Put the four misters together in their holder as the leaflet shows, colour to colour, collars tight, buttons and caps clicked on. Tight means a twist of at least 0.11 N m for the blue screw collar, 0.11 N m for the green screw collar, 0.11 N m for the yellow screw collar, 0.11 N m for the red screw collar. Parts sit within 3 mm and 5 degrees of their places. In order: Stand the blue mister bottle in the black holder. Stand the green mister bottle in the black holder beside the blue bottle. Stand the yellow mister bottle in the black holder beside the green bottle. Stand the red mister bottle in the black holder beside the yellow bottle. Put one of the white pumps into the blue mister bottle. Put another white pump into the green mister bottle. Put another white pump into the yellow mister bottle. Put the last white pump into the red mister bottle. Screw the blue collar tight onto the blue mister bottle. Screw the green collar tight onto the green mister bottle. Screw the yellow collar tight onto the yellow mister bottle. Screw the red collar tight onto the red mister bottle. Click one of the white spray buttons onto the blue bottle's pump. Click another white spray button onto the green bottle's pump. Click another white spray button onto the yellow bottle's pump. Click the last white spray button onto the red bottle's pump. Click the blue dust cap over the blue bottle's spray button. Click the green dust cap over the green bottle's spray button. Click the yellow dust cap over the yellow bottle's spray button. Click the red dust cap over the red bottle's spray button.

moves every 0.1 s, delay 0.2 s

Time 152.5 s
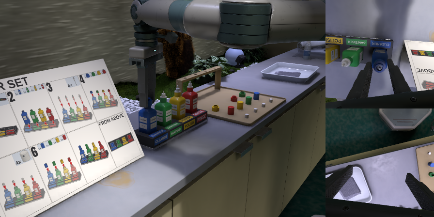C519 R667542651500600500414500448128e748491669 L490585503500600500477500403037e543518436

Re498501500 L501499500500424500500e499496502
L501499500500424500500
L501498500500423500500
L501498500500421500500
L502499499500423500500
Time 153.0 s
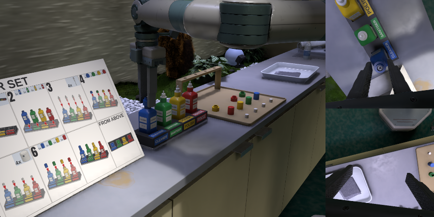C519 R667542651500600500414500448128e748491669 L490585503500600500562500421037e543518436

L502499499500423500500
L501499500500424500500
L501498500500424500500
L501499500500424500500
L501498500501424500500
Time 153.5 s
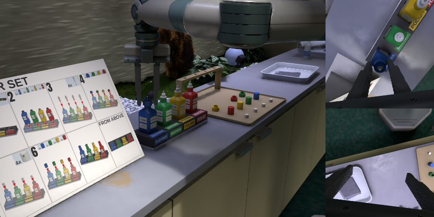C519 R667542651500600500414500448128e748491669 L490585503500600500597500525037e543518437

L501499500500424500500
L501498500500424500500e499498502
L502499500500424500500
L502498500500424500500
L502499500500424500500
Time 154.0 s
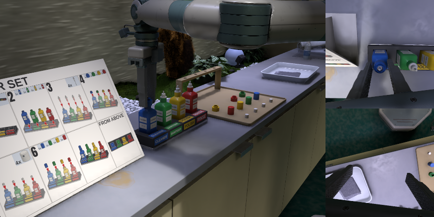C519 R667542651500600500414500448128e748491669 L490585503500600500537500593037e543518437

L501499499500424500500
L501499500500424500500
L501498500500424500500
Re499500499 L501498500500424500500e499496502
L501498499500424500500
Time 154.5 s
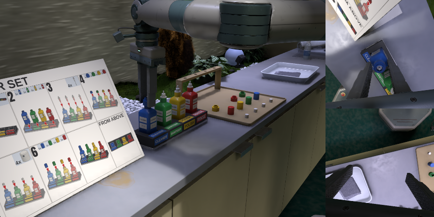C519 R667542651500600500414500448128e748491669 L490585503500600500439500580037e543518436

L501498500500422500500
L501497499500421499500
L502498500500442499500
hold
hold
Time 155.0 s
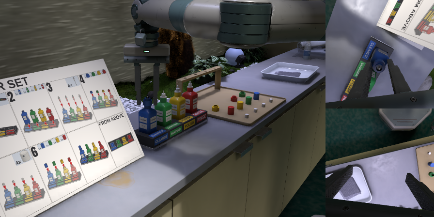C519 R667542651500600500414500448128e748491669 L490585503500600500402500481037e543518436

L501499500500496500463
hold
hold
hold
L502499500500504500500
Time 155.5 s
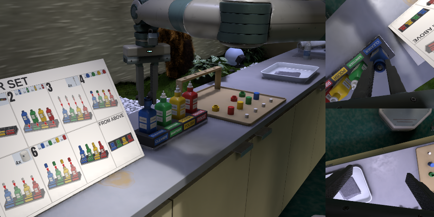C519 R667542651500600500414500448128e748491669 L490585503500600500407500463027e543518437

L502499500500523501500
L502499500500545501500
L501499500500563500500
L501499499500571500500
L501499500500574500500
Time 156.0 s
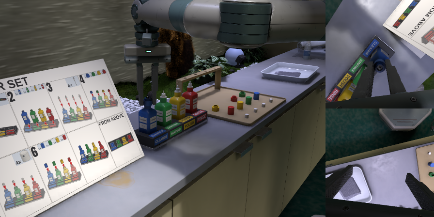C519 R667542651500600500414500448128e748491669 L490585503500600500401500490027e543518436

L501499500500576501500
L501499500500576501500
L501499500501576501500e500498502
L500499500501576501500
L500499500501576501500
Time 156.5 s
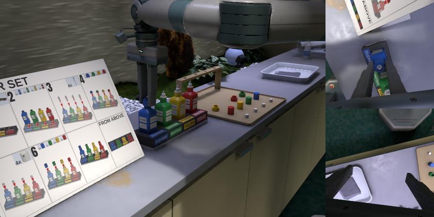C519 R667542651500600500414500448128e748491669 L490585503501600500439501579027e543518437

L501499500501576501500
L501499500501576501500
L501499500501576501500
L501499500501576501500
L501499500501576501500
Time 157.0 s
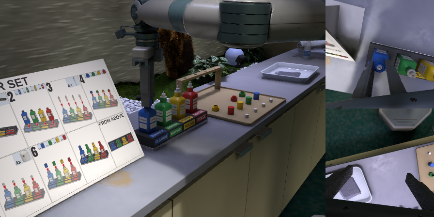C519 R667542651500600500414500448128e748490669 L490585503501600500546500589027e543518437

L501499500500576501500
Re499501500 L501499500500576501500e499497502
L501499500500576501500
L501499500500577500500
L501499500500579500500
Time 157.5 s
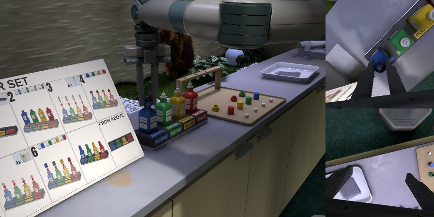C519 R667542651500600500414500448128e749490669 L490585503500600500598500518027e543518436

L501500500500577500500
L501499500501577501500
L501499500501576501500
L501499500501576501500
L501499500500576501500
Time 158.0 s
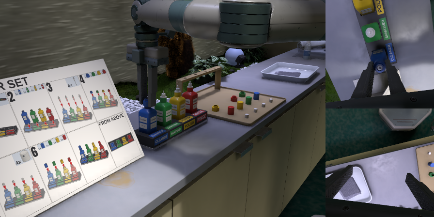C519 R667542651500600500414500448128e748490669 L490585503500600500556500417027e543518436

L501499500500576501500
L501499500500576501500
Re499501500 L501499500500572500500e499496502
L501499500500553500500
L501499500500532500500
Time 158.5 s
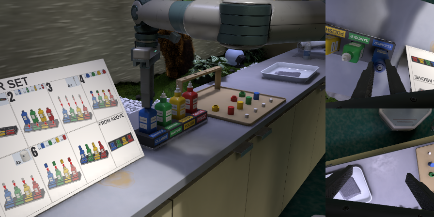C519 R667542651500600500414500448128e748490669 L490585503500600500467500405027e543519436

hold
hold
L501499500
hold
L501499500501500501510
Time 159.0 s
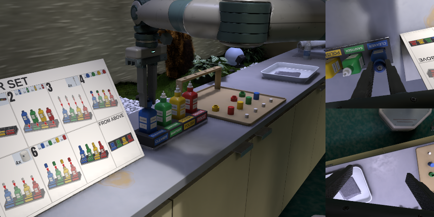C519 R667542651500600500414500448128e748490669 L490585503500600500436500424027e543518437

hold
hold
L501499500500500500500
L501499500500496500500
L501499500500477500500
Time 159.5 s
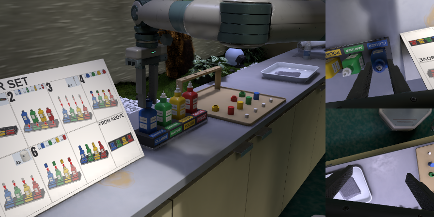C519 R667542651500600500414500448128e748490669 L490586503500600500435500424037e543518436

L501498500500455500500
L502498499500437500500
L502498499500428499500
L502498500500425500500
L501499500500424499500
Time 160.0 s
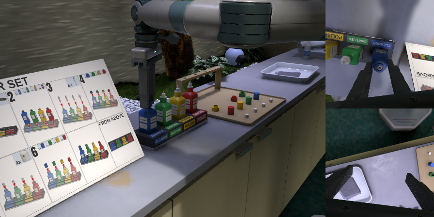C519 R667542651500600500414500448128e749490669 L490586503500600500477500403037e543518436

L501499500500423500500
L501499500500423500500
L501498500500423500500
L501498500500423500500
L501498500500424500500e500497502
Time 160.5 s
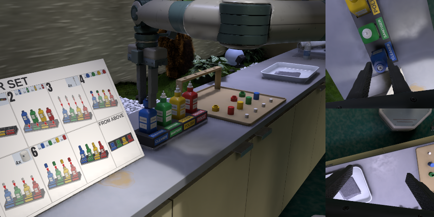C519 R667542651500600500414500448128e749490669 L490586503500600500579500439037e543519436

L501499500500424500500
L501499500500424500500
L502499499500423500500
L502498500500423500500
L502498500500423500500
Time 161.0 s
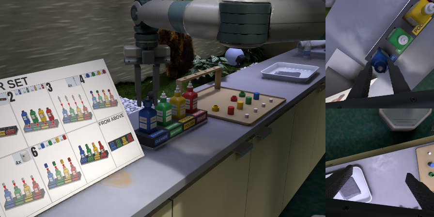C519 R667542651500600500414500448128e749490669 L490586503500600500596500527037e543518437

L501499500500423500500
L501499500500423500500
L501499499500423500500
L501498500500424500500
Re499500499 L501498499500424500500e499496501
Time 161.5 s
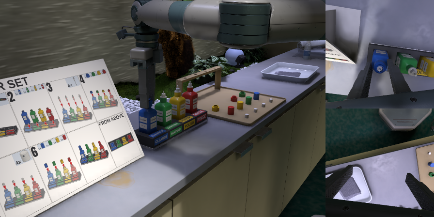C519 R667542651500600500414500448128e749490669 L490586504500600500514500599037e543518437

L501498500500424500500
L501498500500421500500
L501498500500420500500
L502499499500441500500
L502499499500467500500
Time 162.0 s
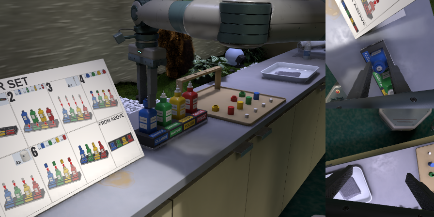C519 R667542651500600500414500448128e749490669 L490586503500600500431500573037e543518436

hold
L501498500500496500463
hold
hold
hold
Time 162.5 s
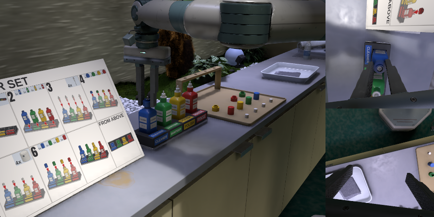C519 R667542651500600500414500448128e749490669 L490586503500600500408500540027e543518436

L502499500500504500500
L502499500500523500500
L502499500500545500500
L501499500500563500500
L501499500500572500500
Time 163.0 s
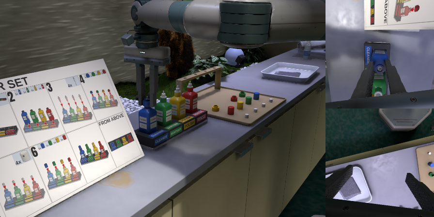C519 R667542651500600500414500448128e749490669 L490586503500600500414500550027e543518436

L501499500500575501500
L501499500500576501500
L501499500500577501500
L501499499500577501500
L501499499500577501500
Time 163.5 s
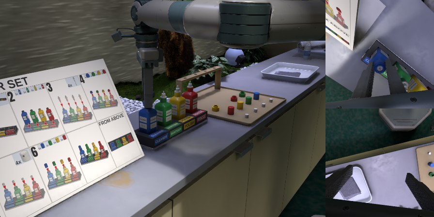C519 R667542651500600500414500448128e749490669 L490586504500600500493500600027e543518437

Re499501500 L501499499500576501500e499496501
L501499500500576501500
L501499500500578501500
L500499500500581501500
L500499500500580501500
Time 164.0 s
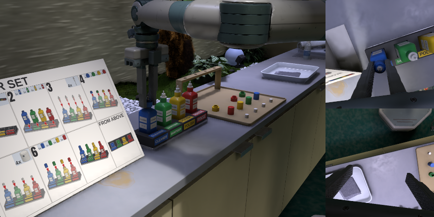C519 R667542651500600500414500448128e749490669 L490586503500600500581500559027e543518436

L500499500500578501500
L501499500500577501500
L500499500501577501500
L500499500501577501500
L500499500501577501500
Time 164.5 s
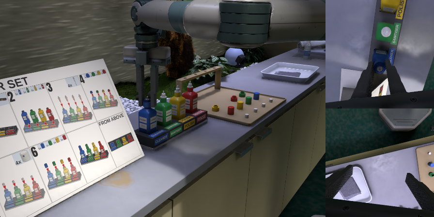C519 R667542651500600500414500448128e749490669 L490586503501600500585499448027e543518437

L501499500501577501500
L501499500501576501500
L501499501501576501500
Re499500500 L501499501501576501500e500497501
L501499501501573501500
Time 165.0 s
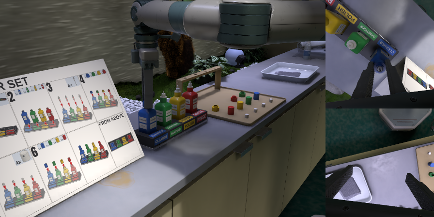C519 R667542651500600500414500448128e749490669 L490586503501600500508500400027e543519437

L501499501501555501500
L501499500500534500500
hold
hold
hold
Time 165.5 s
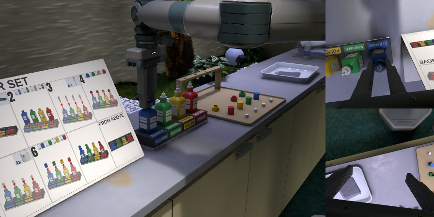C519 R667542651500600500414500448128e749490669 L490586503500600500438500422027e543518436

hold
L501499500500501501514
hold
hold
hold
L502496499
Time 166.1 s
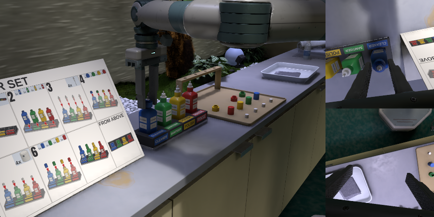C519 R667542651500600500414500448128e749490669 L490586503500600500436500423041e543518437

L502487499
L502476500
L505464505
L510459511500498500500
L521467524500487499500
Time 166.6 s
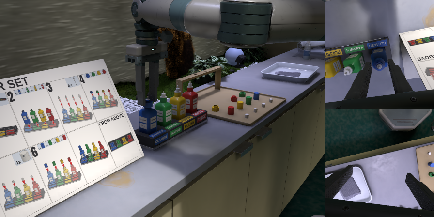C519 R667542651500600500414500448128e749490669 L490582503500600500435500424041e543518436

L532480537500476499500
L540492548500467499500e490484520
L545499554500464500500e488480525
L548500557500463500500e486478531
L549501558500463500500
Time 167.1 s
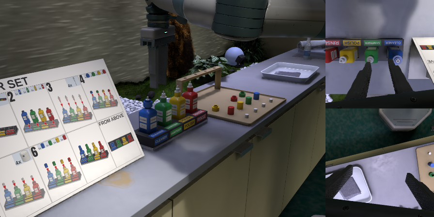C519 R667542651500600500414500448128e749490669 L499573515500600500456500410041e541514440

L550502558501463499500
L550503559501463499503
L550503559501463499500
L550503559501463499500e486476553
L550504559501463499500e488475557
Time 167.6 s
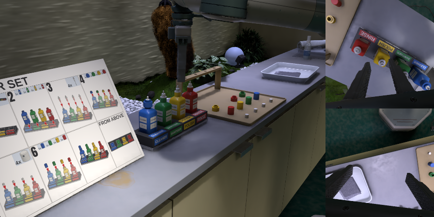C519 R667542651500600500414500448128e749490669 L518574538499600499505499400044e536506453

L550507559501464499500
L549511559501463499500
L548515558501463499500
L547519557501462500500e496488570
L547522556501462500500e499490572
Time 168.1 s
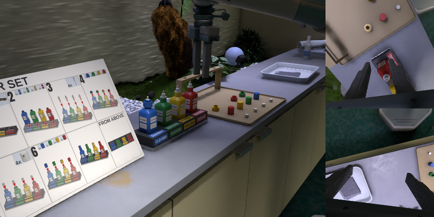C519 R667542652500600500414500448128e749490669 L537577561499600499552500415044e531497475

L547525556501463500500e502493573
L547525556501463500500e506497576
L546526556501463499500e509501575
L546526556501463499500
L546526555501463500500
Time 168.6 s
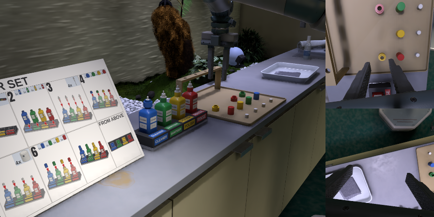C519 R667542652500600500414500448128e749490669 L555586583499600499587500451044e531493503

L546526555501463500500
L546525556501463500500e524510572
L546525555501463500500e528513571
L545525555501463500500e531513568
L543524552501465500500
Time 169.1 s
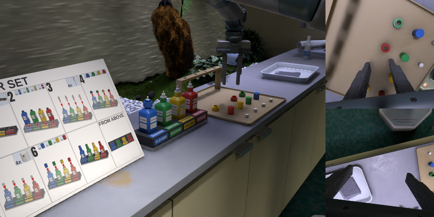C519 R667542652500600500414500448128e749490669 L573596605500600499600500500044e537495532

L537521545502470500500
L529516534502477500500
L518509521501485500500
L509504510
hold
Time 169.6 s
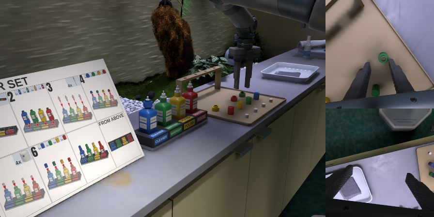C519 R667542652500600500414500448128e749490669 L588605624500600499591500541044e549500556

hold
hold
L500499499
hold
hold
L499499498
L498499497
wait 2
